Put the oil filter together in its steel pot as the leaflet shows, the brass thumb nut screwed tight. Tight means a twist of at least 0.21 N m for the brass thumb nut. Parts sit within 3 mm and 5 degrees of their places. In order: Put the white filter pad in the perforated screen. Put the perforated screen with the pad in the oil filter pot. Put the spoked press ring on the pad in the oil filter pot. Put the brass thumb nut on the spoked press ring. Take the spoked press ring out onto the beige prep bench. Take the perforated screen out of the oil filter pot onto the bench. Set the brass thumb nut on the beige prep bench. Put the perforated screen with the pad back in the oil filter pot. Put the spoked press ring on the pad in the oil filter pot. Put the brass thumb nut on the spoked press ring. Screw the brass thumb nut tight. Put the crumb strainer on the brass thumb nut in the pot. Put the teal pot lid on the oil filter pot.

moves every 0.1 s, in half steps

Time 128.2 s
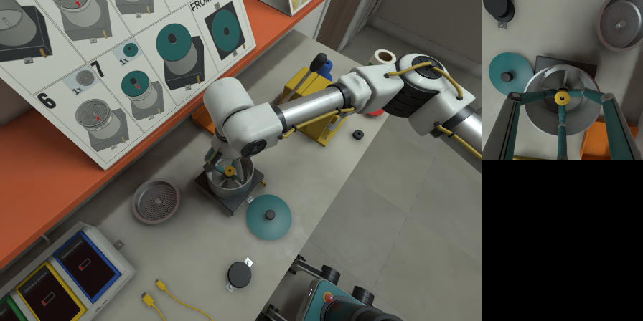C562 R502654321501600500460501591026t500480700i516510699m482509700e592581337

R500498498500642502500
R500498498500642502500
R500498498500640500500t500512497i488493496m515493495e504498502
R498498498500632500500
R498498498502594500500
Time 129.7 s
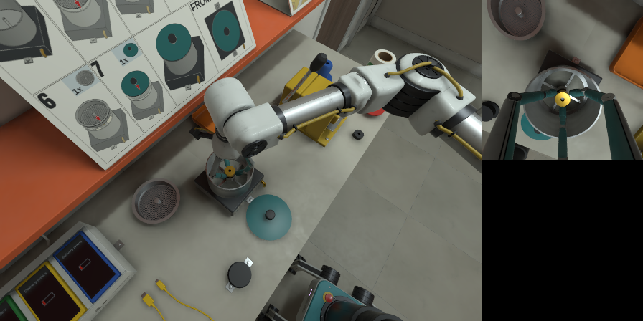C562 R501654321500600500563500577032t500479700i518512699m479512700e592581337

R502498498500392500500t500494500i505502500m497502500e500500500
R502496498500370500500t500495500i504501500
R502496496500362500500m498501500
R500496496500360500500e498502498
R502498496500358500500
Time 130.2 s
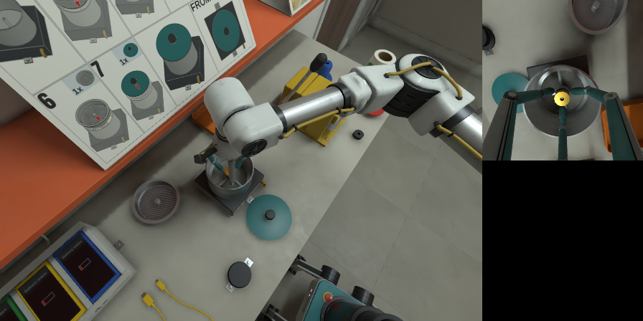C562 R502654321500600500474500597040t500474700i522513699m477514700e592582337

R502496498500358500500m500499499
R502496496500358500500e500502500
R502496498500358500500
R502496498500358500500
R502496498500358500500e500502500
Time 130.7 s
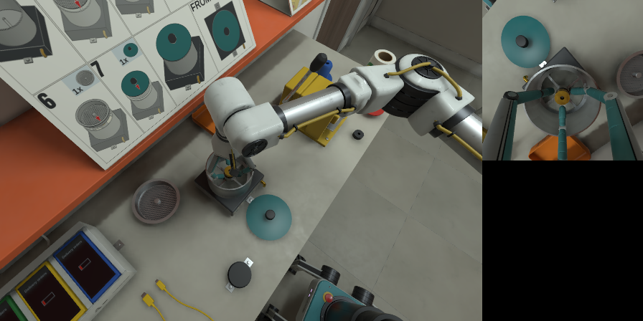C562 R502654321500600500404500526040t500474700i522513699m477513699e592582337

R502496496500358500500
R500496496500358500500
R500498496500358500500e498502498
R500498498500358500500
R500496498500358500500
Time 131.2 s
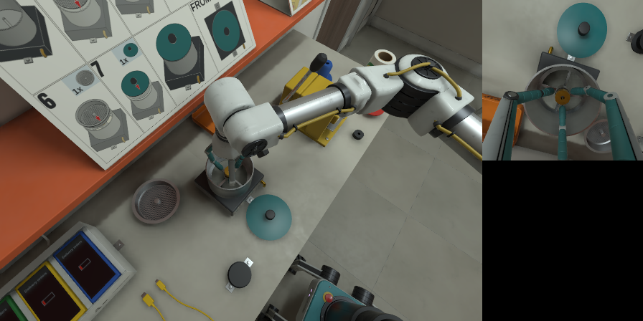C562 R502654321500600500429500430040t500474700i522513699m477513699e592582337

R502496498500358500500e500502500
R502498496500358500500
R502498498500358502500
R502498496500358502500e502502502
R500498498500358502500
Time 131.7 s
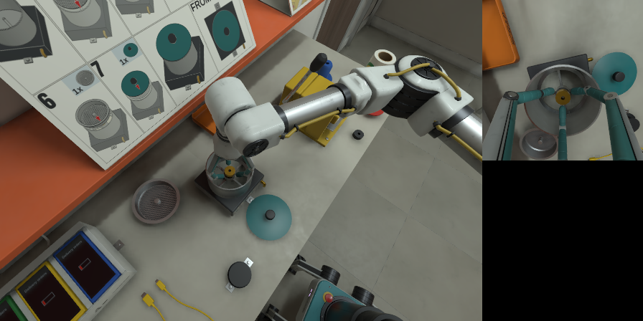C562 R502654321500600500525500403040t500474700i522513699m477513699e593582337

R500498498502358500500
R500496498502358500500e496500498
R502496496500358500500
R502496496500360500500
R502498498500362500500t500503500i498499500m502499500e500502500
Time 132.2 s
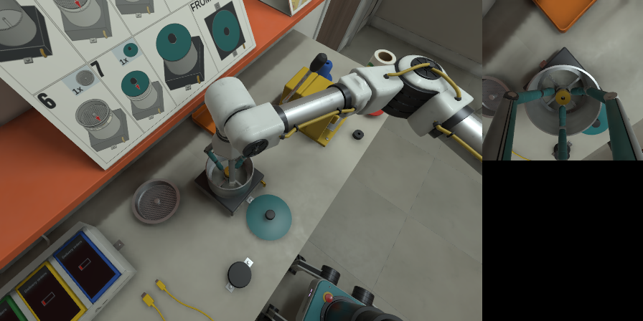C562 R502654321500600500596500472040t500474700i522513699m477513699e593582337

R500498498500382500500t500509500i493496500m507497500
R500498498500408500500t500501500i499499500m501500500
R500498496500446500500t500505498i493495498m507496498
R502498498500480500500t500511497i486492496m514492496
R502498498500516500500t500516495i480488493m520489493
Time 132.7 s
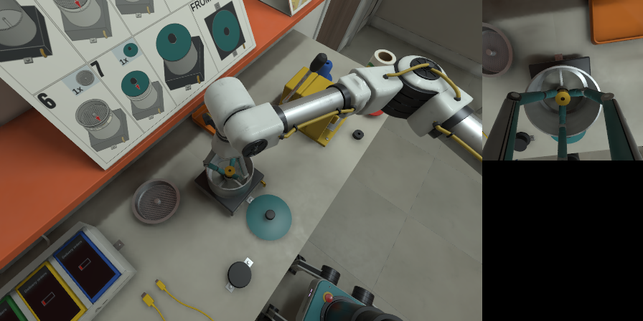C562 R502654321500600500598500522027t500481699i517510699m482510699e592583337

R502496496500544500500
R502498496500580500500e500498500
R502498498500608500500i481491493m517489494
R500496498502626500500t500508498i486495496m511492497
R500496498502634500500e502500500
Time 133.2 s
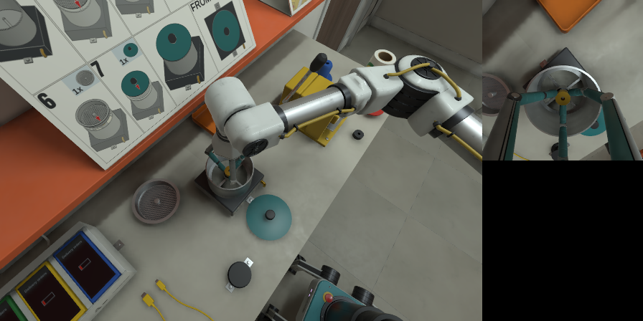C562 R502654321500600500590500457026t500481698i517510699m483511699e593582337

R500498496502636500500m511491496
R500498496500636500500
R500498496500636500500e502500500
R500498496500636500500
R500498496500636500500t500510497i484493494m513491495
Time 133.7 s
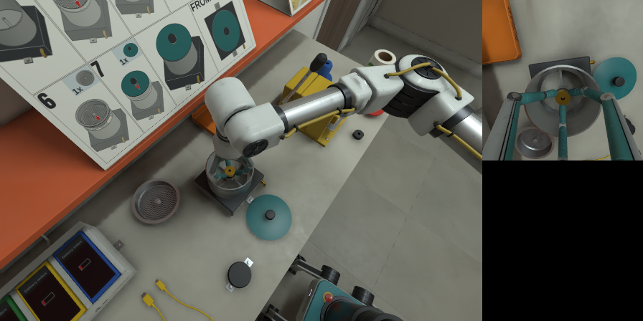C562 R502654321500600500513500401026t500481699i518509699m483510699e593582337

R500498496500636500500t500512496i482492493m515490494e500500500
R500498496500636500500t500513496i480492493m516489494
R500496496502636500500
R500496496502636500500e496498498
R498496498500636500500
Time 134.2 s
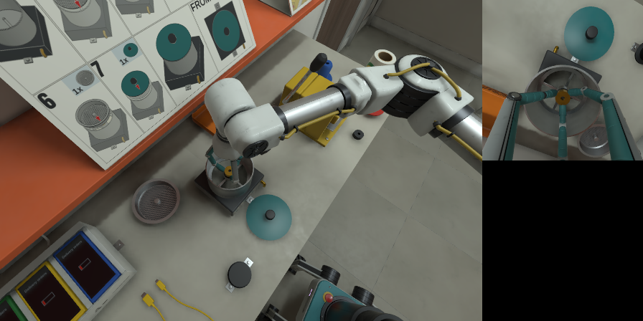C562 R502654321500600500424501436026t500481698i517509699m483510699e592582337

R498496498500636500500
R498498498500636500500e498500498
R500498498500636500500
R500496498502636502500
R500498498502636502500e502498502
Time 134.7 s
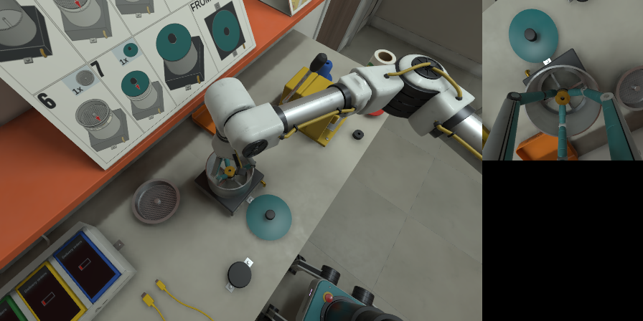C562 R502654321500600500404500529026t500481698i517509699m483510699e592582337

R500498498500636500500
R500498498500636500500
R500498498500636500500e500500500
R500498498500636500500
R500496498500638500500
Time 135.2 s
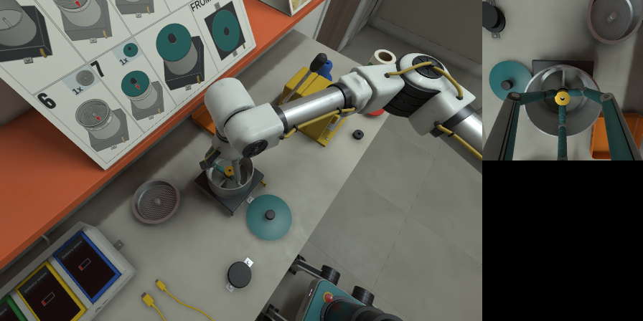C562 R502654321500600500473500596026t500481698i517509699m482509699e592581337

R500498498500638500500e500498500
R500498498500636500500
R500498498502636500500
R500498498502628500500
R500498498500592500500e500498500
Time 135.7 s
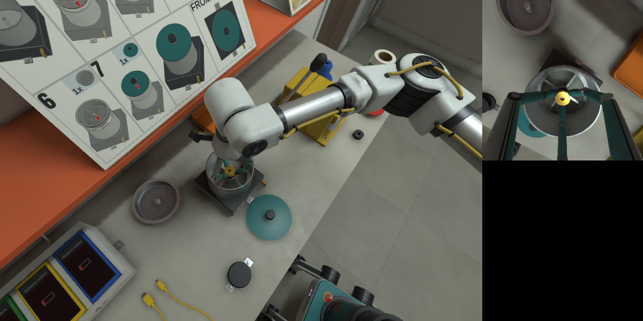C562 R502654321500600500565500576026t500481698i516510699m482509699e592581337

Ri481493493m518489493
R502496498500516500500
hold
hold
R502496498500498500500t500510497i486494495m514492495
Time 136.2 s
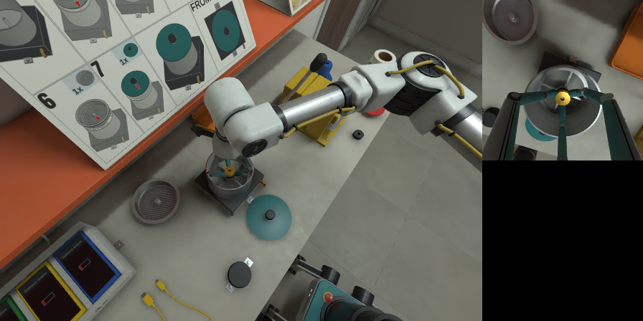C562 R502654321500600500574500567026t500481698i516510699m482509699e593580337

R502498498500492500500t500503499i495498499m505497499
R502498498500480500500t500499500i501500500m499500500
R502498498500462500500t500499500i501501500m499501500
R500498496500426500500t500499500i501501500m499501500
R500498496500392502500t500498500i502501500m499502500
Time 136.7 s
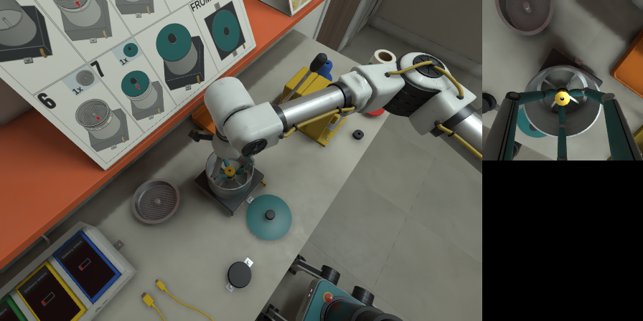C562 R502654321500600499552500585031t500478699i518512699m480510699e593581337

R500498496500370502500t500497500i503501500m498502500e500502500
R502496498500362500500i503501500
R502496498500358500500t500498500i503501500
R502496496500358500500m499501500
R500498496500358500500t500499500e498504498
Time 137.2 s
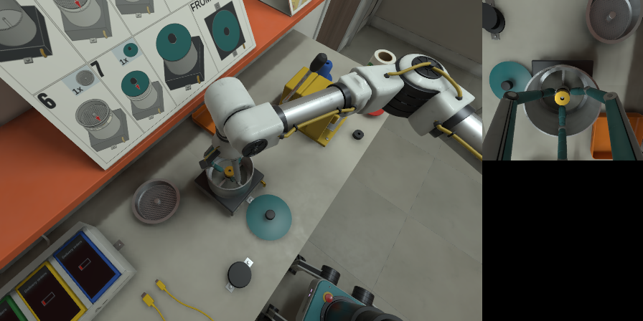C562 R502654321500600499455501589038t500475699i522513699m477512699e593582337

R500498498500358500500t500499501
R500498498500358500500
R502498496500358500500i501500500e500502500
R502498498500358500500
R502496498500358500500
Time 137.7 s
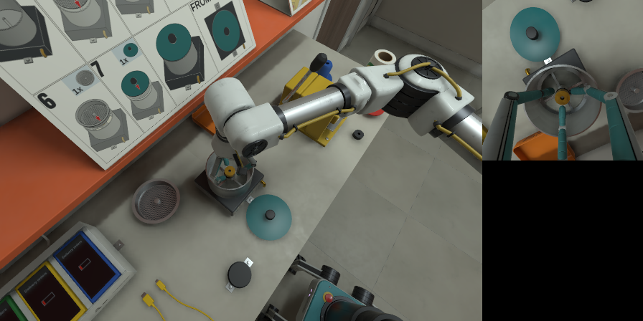C562 R502654321500600500400500506040t500474700i523513699m477513699e592582337

R500496498500358500500e502500500
R500498496500358500500
R500496496500358500500
R502498496500358500500e500502500
R502498498500358500500
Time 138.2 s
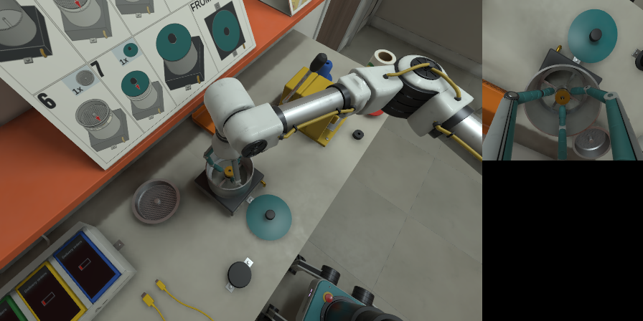C562 R502654321500600500445500417040t500474700i523513699m477513699e592582337

R502498498500358502500
R500496498500358502500e498502500
R500498498500358500500
R500496498502358500500
R502498496500358500500e500502500
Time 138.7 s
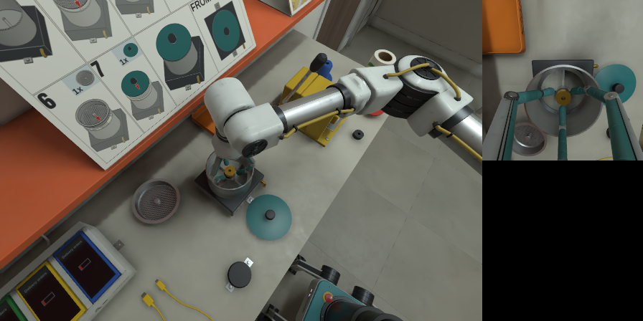C562 R502654321500600500544500410040t500474700i523513699m477513699e592582337

R502498496500358500500
R502498498500360500500
R500496498500360502500e500502500
R500496496500362502500t500503500i498499500m502499500
R502496496500380500500t500506500i493496500m507496500
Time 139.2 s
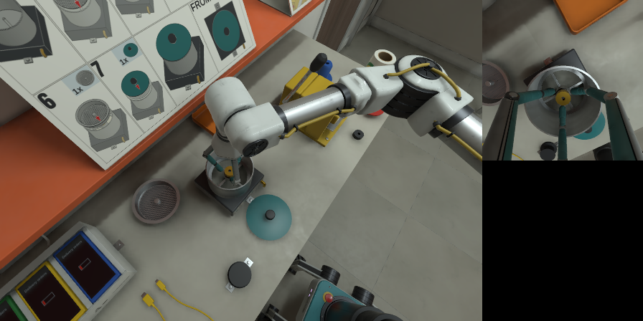C562 R502654321500600500600500491037t500476700i522512699m478512699e593582337

R502498496500408500500i491495500m509495500
R500500498500446500500t500506500i496498500m504498500
R500498498500482500500t500502500i499499500
R500500498500516500500t500506498i492494497m510496497e500496500
R502498498500544500500t500511496i485490494m518492494
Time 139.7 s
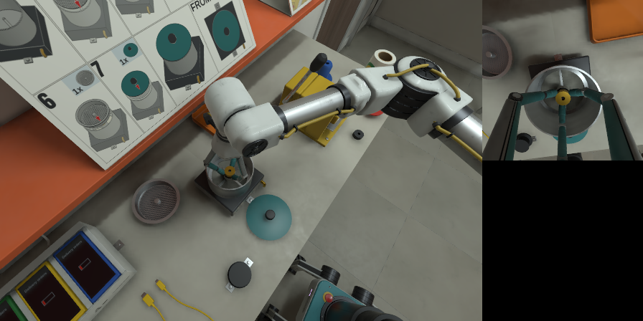C562 R502654321500600499599500517027t500481699i517511699m482510700e593583337

R502498498500578500500t500515495i480488492m522489492
R502498498502608500500t500514495m520488492
R500498498502626500500i479491492m519488492e502500500
R500498498502634500500
R502498498500636500500m518488493
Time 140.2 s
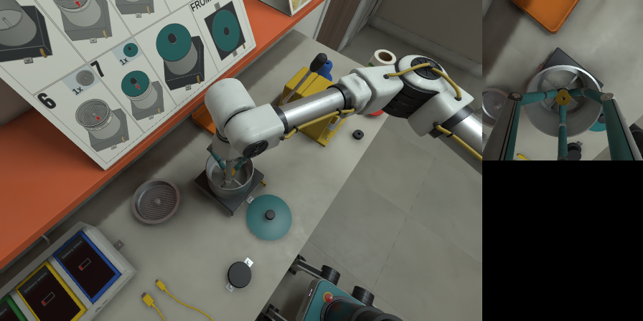C562 R502654321500600500580500440025t500482699i517510699m483510699e593582337

R502498498500636500500e500500500
R502498496500636500500
R500496496500636500500
R500498496500636500500e498500498
R500498496500636500500
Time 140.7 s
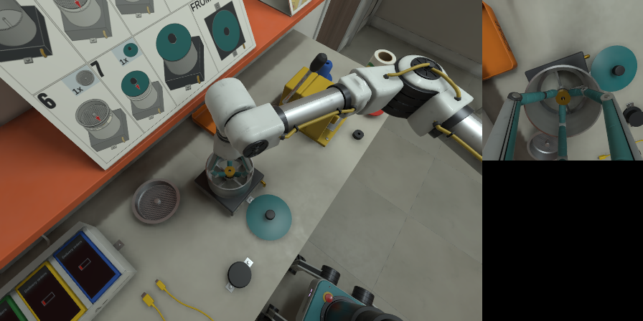C562 R502654321500600500493500400025t500482699i517510699m483509699e593582337

R500496496500636500500i480492493
R500498496500636500500e500500500
R500498496500636500500
R500498496500636500500
R498498496500636500500e496500498
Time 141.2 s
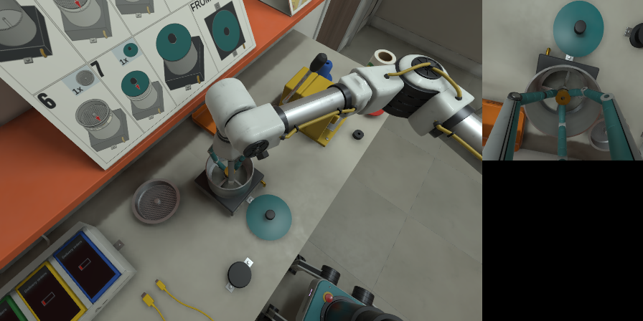C562 R502654321500600500412500452025t500481699i517510699m483509699e593582337

R498498496500636500500
R498496498500636500500i479492493
R498498498500636500500e496500498
R498498498500636500500
R498496498500636500500
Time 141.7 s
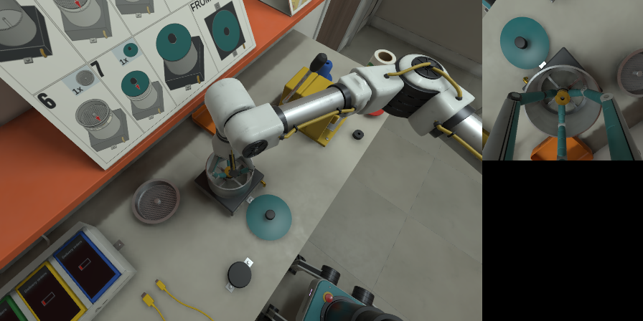C562 R502654321500600500412501548025t500481699i516510699m482508699e592582337

R500498498500636500500e500498500
R500498498502636500500
R500496498502636500500
R500498498502636500500e500500500
R500498498500638502500i481492493m520490492
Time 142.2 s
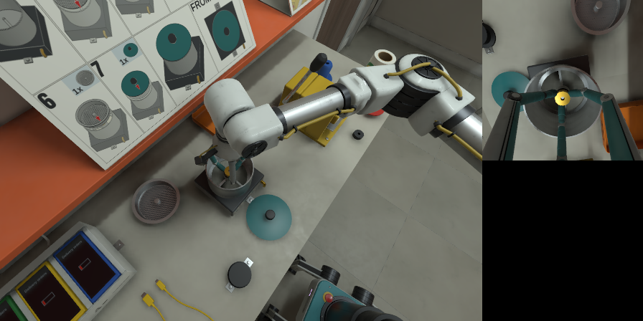C562 R502654321501600500492500600025t500481699i516511699m482508699e592582337

R500498498500638502500
R500498498500636500500e500498500
R500498500500628500500
R500496498500592500500
hold
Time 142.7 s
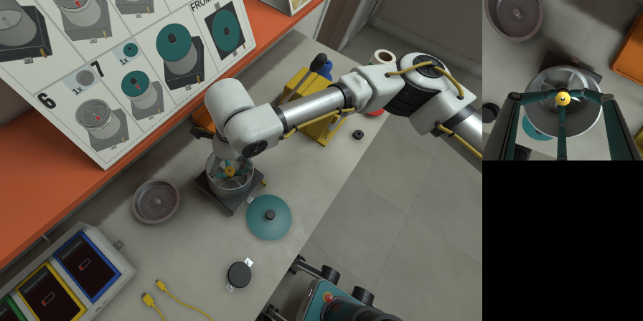C562 R502654321500600500572500570026t500482699i516511699m482509699e593581337

Rm521491492
hold
hold
R502498498500498500500t500510497i486493495m516493495
R502498498500492500500t500503499i495497498m505497498
R502496498500480500500t500499500i501500500m499500500
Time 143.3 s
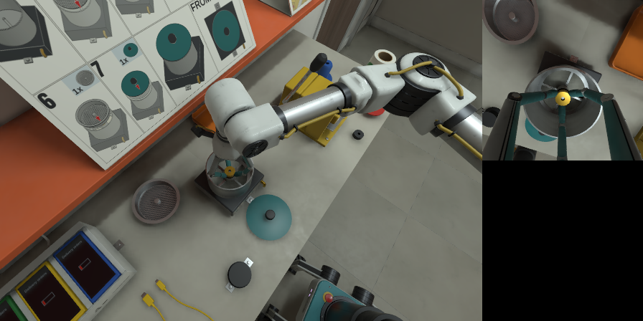C562 R502654321500600499573500568026t500481699i516511699m481509699e593581337

R502496498500462500500t500499500i501501500m499501500
R502498498500426500500t500499500i501501500m499502500
R502498498500392500500t500498500i502501500m499502500e496500498
R500498498500370500500t500497500i503501500m497502500
R500496498500362500500t500497500
